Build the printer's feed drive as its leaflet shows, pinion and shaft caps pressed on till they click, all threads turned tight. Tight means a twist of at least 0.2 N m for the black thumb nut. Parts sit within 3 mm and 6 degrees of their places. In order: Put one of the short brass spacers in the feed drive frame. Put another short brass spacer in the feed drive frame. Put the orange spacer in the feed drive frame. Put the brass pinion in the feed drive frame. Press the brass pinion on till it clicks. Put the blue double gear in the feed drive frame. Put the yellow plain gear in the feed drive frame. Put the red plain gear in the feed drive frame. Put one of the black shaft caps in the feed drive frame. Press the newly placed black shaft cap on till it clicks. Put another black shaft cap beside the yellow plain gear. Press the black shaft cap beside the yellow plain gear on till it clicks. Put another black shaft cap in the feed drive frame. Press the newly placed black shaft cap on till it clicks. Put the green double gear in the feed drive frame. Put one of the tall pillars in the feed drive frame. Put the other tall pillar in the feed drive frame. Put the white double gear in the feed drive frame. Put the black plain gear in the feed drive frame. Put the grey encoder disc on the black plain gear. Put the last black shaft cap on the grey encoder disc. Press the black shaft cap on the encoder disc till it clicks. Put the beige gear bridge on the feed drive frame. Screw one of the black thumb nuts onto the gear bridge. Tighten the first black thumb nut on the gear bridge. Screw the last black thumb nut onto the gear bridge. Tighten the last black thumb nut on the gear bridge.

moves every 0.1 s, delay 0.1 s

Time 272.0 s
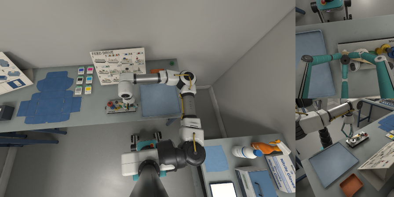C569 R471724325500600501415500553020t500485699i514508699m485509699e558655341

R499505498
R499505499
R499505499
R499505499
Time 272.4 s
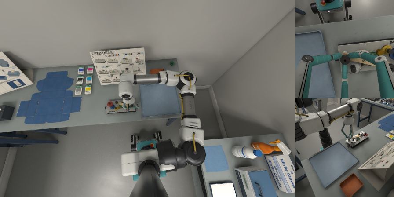C569 R471726324500600500415500553020t500485699i514508699m484509699e558657341

R499505499
hold
hold
R499499499
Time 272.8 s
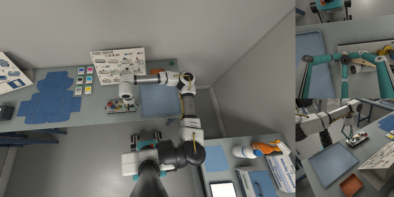C569 R471727324500600500415500553020t500485699i514509699m485509699e558657341

hold
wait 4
R499499499500522500500t500511496i484492494m517492493
R499499499500545500500t500514495i480489492m521490492
R499500499500563500500m521489492
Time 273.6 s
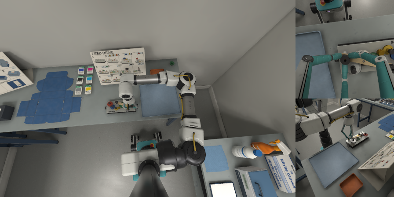C569 R471727324500600500421500562019t500486699i514508699m485510699e558657341

R499499499500569500500i478490492m520487492
R499499500500571500500i478491491
R499499500500571499500
R499499500500572499500
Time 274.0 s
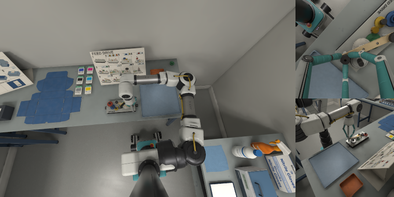C569 R471727324500600500486500599019t500486699i515507699m486510699e558658340

R499499500500572499500t500514495i477492492m519487492
R499499500501572500500
R500499500501572500500
R500499499500572500500
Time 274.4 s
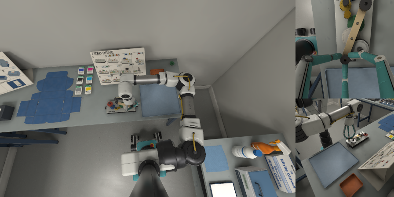C569 R471727325500600500561500579019t500485699i514507699m486509699e558659340

R500499499500572500500
R500499499500572500500
R500499499500572500500
R500499498500572500500
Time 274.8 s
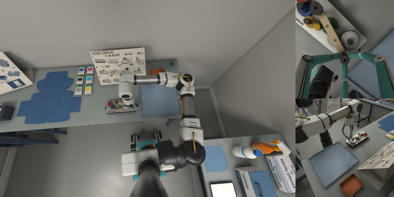C569 R471727325500600500599500510019t500485699i514507699m485509699e558661340

R500499498500572500500
R500499498500571500500t500515495i478493492
R500499498500571500500e501502500
R500499498499572500500
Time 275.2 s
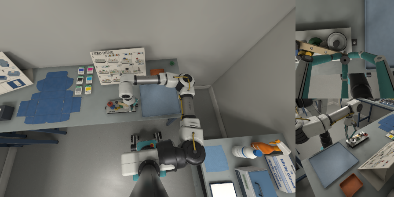C569 R471727325500600500576501435019t500485699i514507699m485509699e558662340

R499499498499572500500
R499499498499572500500
R499499497500572500500
R499499497500572500500
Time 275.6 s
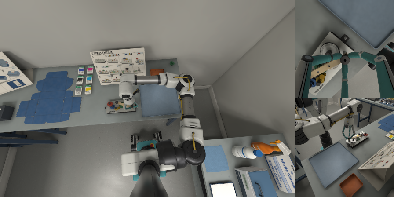C569 R471727325500600500506500400019t500485699i514508699m485509699e558663340

R498499497500572500500
R498499498499571500500
R498499498499570500500
R498499498500560500500
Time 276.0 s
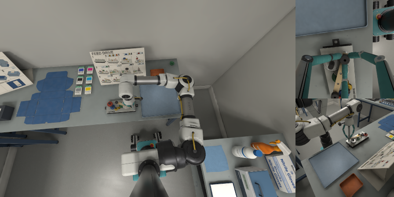C569 R471727324500600500432500427019t500485699i514508699m485509699e558665340

R498499498500548500500
R498499499500530500500
hold
hold
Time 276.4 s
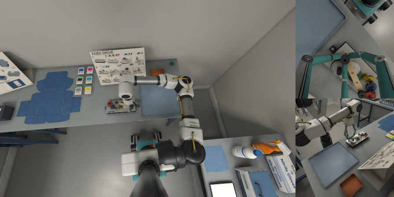C569 R471727324500600500405500469019t500485699i514508699m485509699e557666340

hold
hold
hold
R498499499500494500500t500508497i488497496m510494496
R498499499500486500500t500501500i500500501m500500501
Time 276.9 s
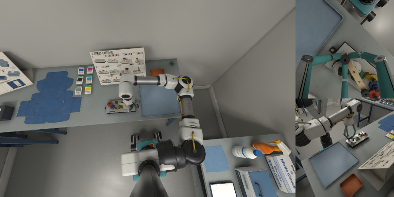C569 R471727324500600500404500472019t500485699i514508699m485509699e557666340

R498499499500465500500t500499500i501500500m499501500
R498499499501445500500t500499500i502501500m499501500
R498500499501430500500t500499499i502501499m499501499
R499500499500424500500t500498500i502501500m498502500
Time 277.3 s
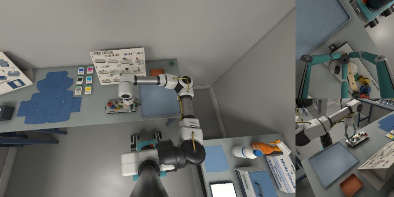C569 R471727324500600500423500436024t500482699i516509699m483509699e557665340

R499500499500422500500t500497500i503501500
R499499499500422500500t500497500i502501500m499501500
R499499499500422500500
R500499499500422500500t500498500i501501500m499500500
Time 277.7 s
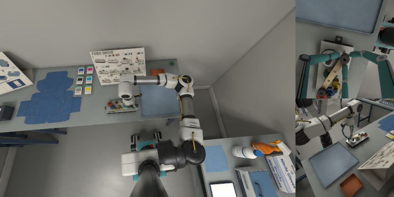C569 R471727324500600500499500400030t500479699i519510699m482511699e557663340

R499500499500422500500
R499500499500421500500
R499499499500421500500
R499499499500421500500
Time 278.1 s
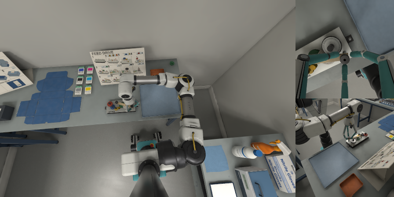C569 R471727324500600499577499436031t500477699i519511699m481511699e557662340

R500499499500422501500
R500499499500422501500
R500499499500422500500
R499499499500421500500
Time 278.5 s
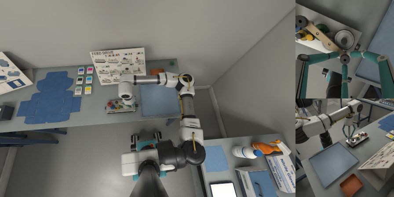C569 R471727324500600500598500518031t500477699i519511699m481511699e558660340

R499499498500421500500
R499499499500421500500
R499499499500421500500
R499499499500422500500
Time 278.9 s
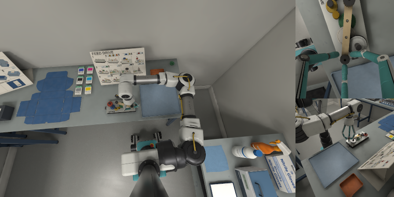C569 R471727324500600500548500588031t500477699i519511699m481511699e558659340

R499499499500422500500e503494500
R499499499500422500500
R500499499500421500500
R499500499500421500500
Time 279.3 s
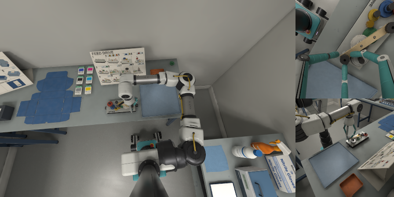C569 R471727325500600500463500593031t500477699i519511699m481511699e558657341

R499500499500421500500
R499499499500426500500
R499499499500446500500
R499499499500470500500
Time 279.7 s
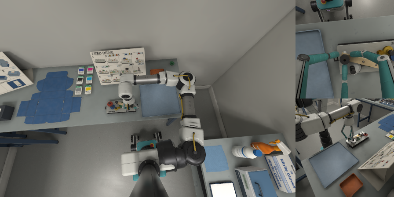C569 R471728325500600500406500533031t500477699i519511699m481511699e558657341

R499499499500488500500
hold
hold
hold
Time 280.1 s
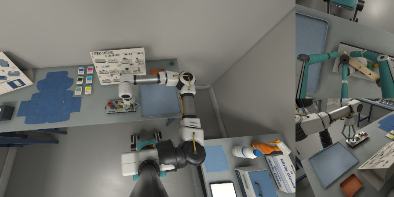C569 R471728325500600500401500516031t500477699i519511699m481511699e558657341

R500499499500501500500t500505500i496498500m504498500
R500499499500504500500t500510500i492495500m508495500
R500499499500513500500t500503499i495497499m504498499
R499499499500525500500t500508497i489494496m511494496
R499500499500543500500t500514494i481490492m518489492
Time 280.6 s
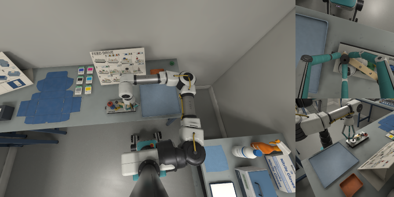C569 R471727325500600500403500524022t500482699i515508699m485509699e558657341

R499499499500558500500t500515495i480490492m518488492
R499499498500568500500m517488493
R499499499500572500500t500513496
R499499499500573500500m517487493
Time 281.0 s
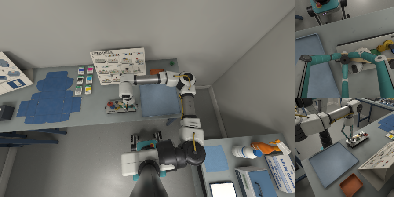C569 R471728325500600500436500576019t500484698i514507699m486509698e558658340

R499499499500574500500
R499499499500574500500
R499499499500574500500
R499499499500574500500e501500500
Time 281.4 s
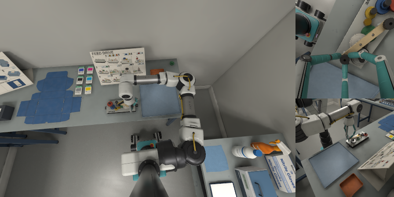C569 R471728325500600500513500599019t500484698i514507699m486509698e558659340

R499499498500575500500
R499498498500575500500i480492493
R499499498500574500500
R499499499500574500500
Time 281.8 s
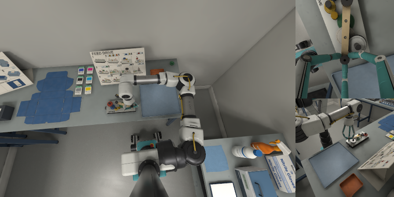C569 R471728325500600500582500557019t500484698i514508699m486509698e558659340

R499499499500574500500
R499498499500574500500
R499498498500574500500
R499499498500574500500
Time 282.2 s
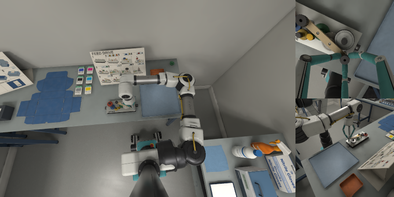C569 R471728325500600500598500478019t500484698i514508699m486509698e558661340

R499499498500575500500
R499499499500575500500
R499498499500574500500
R499498499500574500500i480491492m517486492
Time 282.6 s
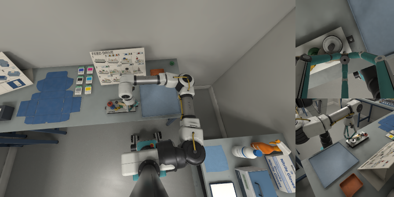C569 R471728325500600500549500413019t500484698i514508699m486508698e557663340

R499498499500574500500
R499498499500574500500
R499498499500574500500
R499498499500574500500
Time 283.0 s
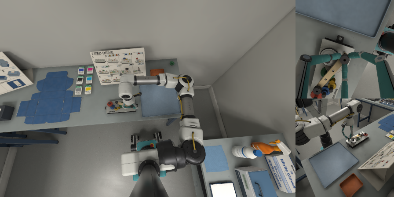C569 R471728324500600500469500405019t500484698i514508699m486508698e557665340

R499498499500573500500e501503499
R499498499500563500500
R499498499500549500500
R499498499500530500500
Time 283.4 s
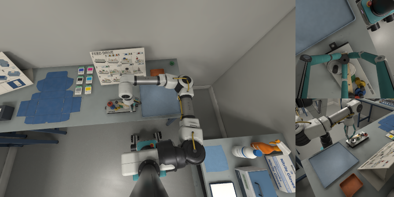C569 R471728325500600500411500454019t500484698i514508699m486508698e557666340

R499498499500515500500
hold
hold
hold
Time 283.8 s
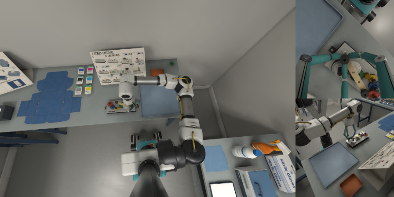C569 R471728325500600500404500472019t500484698i514508699m486508698e557666340

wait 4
R499497499
hold
hold
R499497499500495500500t500506498i490495496m509494496
R499497499500486500500t500501500i499500500m500500501
R499498499500466500500t500499500i501500500m499500500
R499498499501446500500t500499500i501501500m499501500
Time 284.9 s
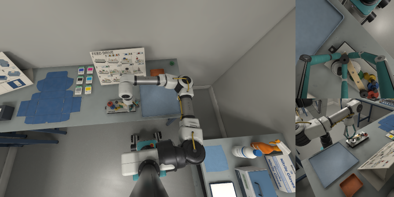C569 R471728325500600500407500463022t500482699i514509699m484508699e557666340

R499499499501431500500t500498499i502500499m499501499
R500499499500425500500i502500500
R500499499500423500500t500499500i501500500m499501500
R500499499500422500500i502501500m499501500
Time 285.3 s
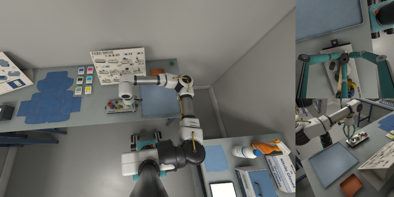C569 R471727325500600500456500410026t500480698i517509699m483509698e558664340

R499499499501421500500t500499501i502502500m498502500
R499499499501421500500t500498501m498502501
R499499499501421500500i501501501
R499499499500422500500i501501501m499501501
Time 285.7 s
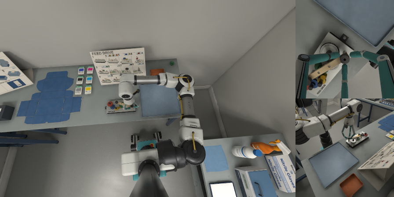C569 R471727325500600500542500409030t500478699i519511699m481511699e558662340

R499499499500422500500
R499499499500422500500t500499500
R500500499500422500500
R500500499501421500500
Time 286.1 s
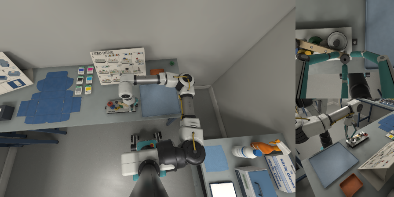C569 R471727325500600500597500474032t500477699i520512700m480512700e558661340

R499499499500421500500
R499499498500421500500
R499499498500422500500
R499499499500422500500
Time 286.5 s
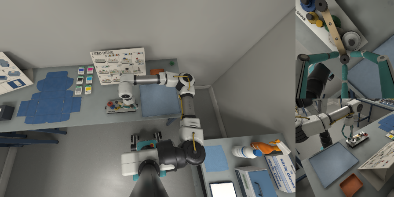C569 R471727325500600500581500558033t500477699i520512700m480512700e558660341

R499499499500422500500
R499499499500422500500
R499499499500421500500
R500499499500421500500
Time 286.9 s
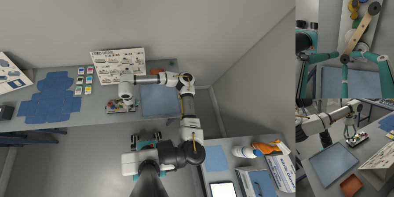C569 R471727325500600500507500600033t500477699i520512700m480512700e558659341

R500499499500421500500
R499499499500422500500
R499499499500422500500
R499499499500426500500
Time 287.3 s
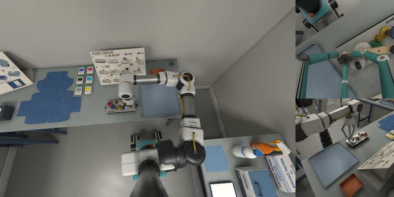C569 R471727325500600500427500569033t500477699i520512700m480512700e558658341

R499499499500446500500
R499499499500469500500
hold
hold
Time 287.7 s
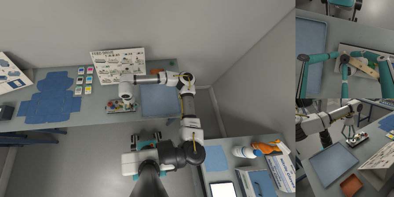C569 R471727325500600500402500518033t500477699i520512700m480512700e558657341

hold
hold
R499499499500502500500t500505500i495497500m504497500
R499499499500504500500t500510500
R499499499500513500500t500505500i495497500m505497500
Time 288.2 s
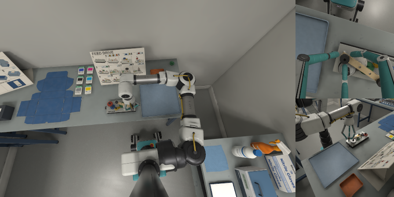C569 R471727325500600500402500517027t500480699i517510700m482510700e558657341

R499499499500525500500t500499500i495497500m505498500
R499500499500543500500t500501500i499499500m501499500
R499500499500558500500t500509498i492496497m507495497
R500500499500568500500t500515495i484493493m514489493
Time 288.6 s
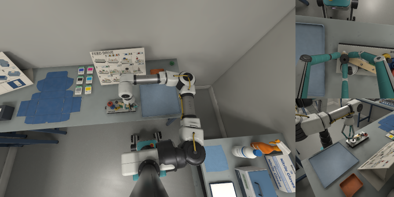C569 R471727325500600500412500547022t500482700i515508700m485510700e558658341

R500499499500572500500t500518494i478489491m520486491e502500500
R499499499500573500500t500517494m519486491
R499499499500574499500m519485491
R499499499500574499500
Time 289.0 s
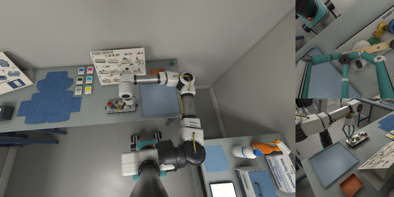C569 R471727325500600500472500596019t500484699i514508699m486509699e558658340

R499498499500574500500i479490491
R500498499500574500500
R500498499500574500500
R500499499500575499500
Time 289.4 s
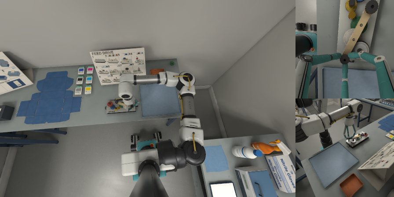C569 R471727325500600500552501585019t500484699i514508699m486509699e558659340

R499498498500575499500
R499498498500574499500m518484491
R499498498500574500500
R500498498500574500500
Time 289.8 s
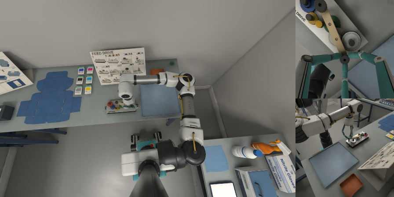C569 R471727325500600500598500518019t500484699i514508699m486509699e558660340

R499498498501574500500
R499498498500574500500
R499498498500574500500
R499498498500574500500
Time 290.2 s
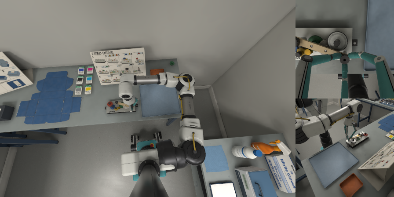C569 R471727325500600500580500440019t500484699i514508699m486508699e558662340

R499498498500574499500
R498498498500574499500
R498498498500574500500
R499498499500575500500
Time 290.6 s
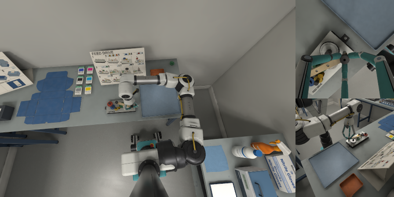C569 R471727324500600500509500400019t500484699i514508699m486508699e557663340

R499498499500575500500
R499498499500574500500e500503499
R498498499500572500500
R499498499500562500500
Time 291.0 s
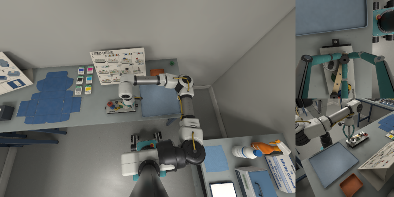C569 R471728324500600500432500426019t500484699i513508699m486508699e557665340

R499498499500549500500
R499498499500531500500
hold
hold
